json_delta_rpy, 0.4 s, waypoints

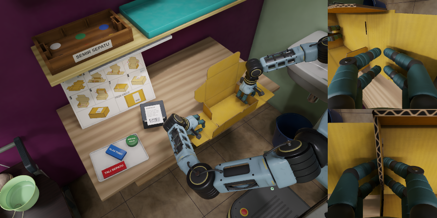R 497 -104 776, 0 0 -100, -1 100 0, 0, tips 17 -7 130, 19 6 130, -19 6 130, -19 -7 130. L 501 203 792, 4 -71 -70, -2 70 -71, 3, tips 18 9 131, 19 -10 131, -19 -10 131, -19 10 131. Base. Camera -1 688 1786, 54 -32 -78, -56 -82 -5

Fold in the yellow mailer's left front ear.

{"right": {"position": {"x": -0.2, "y": -2.1, "z": -13.2}, "rotation": {"roll": -0.4, "pitch": -0.4, "yaw": 0.3}, "thumb": {"thumb_x": 1.9, "thumb_y": 12.8, "thumb_z": -6.7}, "index": {"index_x": 0.0, "index_y": -21.0, "index_z": -11.4}, "middle": {"middle_x": 0.0, "middle_y": -20.0, "middle_z": -11.2}, "ring": {"ring_x": 0.0, "ring_y": 21.0, "ring_z": -11.5}}, "left": {"position": {"x": -102.5, "y": 9.4, "z": 0.0}, "rotation": {"roll": -1.9, "pitch": 0.7, "yaw": 14.9}, "thumb": {"thumb_x": -0.1, "thumb_y": 0.8, "thumb_z": 0.6}, "index": {"index_x": 0.0, "index_y": -0.8, "index_z": 0.2}, "middle": {"middle_x": 0.0, "middle_y": -0.2, "middle_z": 0.1}, "ring": {"ring_x": 0.0, "ring_y": -0.2, "ring_z": 0.0}}, "base": {"forward": -0.1, "left": 0.0, "turn_left": 0.0}}
